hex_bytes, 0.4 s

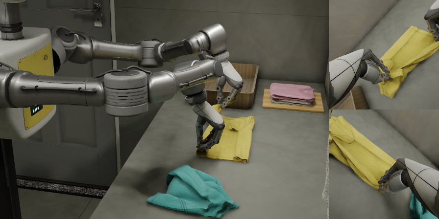R 121 686 1377, -26 96 6, 94 27 -21, 0, tips 17 42 135, 26 54 136, 7 54 135, -11 51 131. L 201 637 1592, -25 96 12, -87 -27 41, 0, tips 17 -44 135, 26 -57 136, 2 -52 135, -11 -49 131. Base. Camera 726, 0 38 92, 100 0 0

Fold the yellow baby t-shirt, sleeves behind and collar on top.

80684681B8A78077FBFF88008008008008008008008008008008008007D37158647597C08ACFEA800800800800800800800800800800800800800800800
